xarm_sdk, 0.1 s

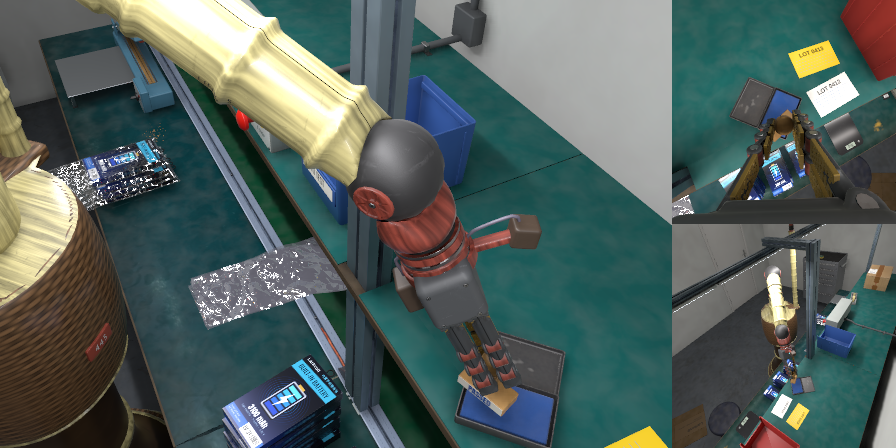R 787 -23 459, 43 7 -90, 36 -93 10, 27. Camera 750 -434 1044, -23 67 -71, 95 32 0
arm.set_servo_cartesian([786.7, -23.1, 459.0, 173.4, -25.0, 24.3])
arm.set_gripper_position(176)

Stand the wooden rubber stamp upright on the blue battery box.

arm.set_servo_cartesian([737.0, -30.5, 468.7, 173.3, -24.5, 22.3])
arm.set_gripper_position(94)
